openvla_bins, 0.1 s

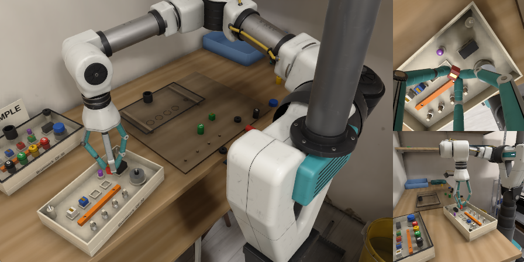R -217 93 867, 0 77 64, 98 12 -15, 11, tips 0 -22 200, 6 3 199, -6 4 200. Base. Camera 711, 0 -77 -64

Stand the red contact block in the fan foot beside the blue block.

122 136 126 128 139 138 0 128 128 128 128 128 128 128 128 128 128 128 128
